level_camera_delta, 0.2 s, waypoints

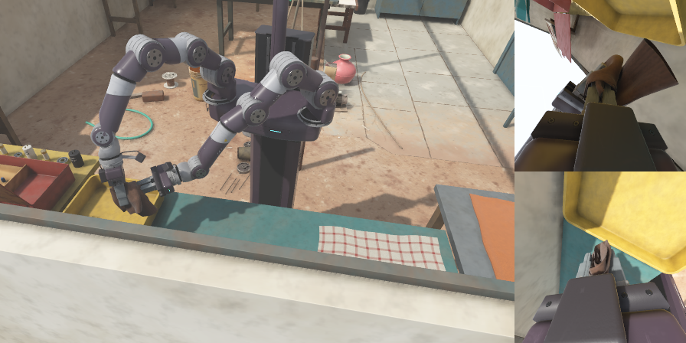R -417 832 753, 13 94 -32, -37 34 87, 28. L -386 814 777, -91 14 -38, 40 24 -88, 9. Base. Camera 1032, 2 68 73, 100 -3 0

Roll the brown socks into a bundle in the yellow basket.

R502501502501500499490 L499498498500499500496 B500500500
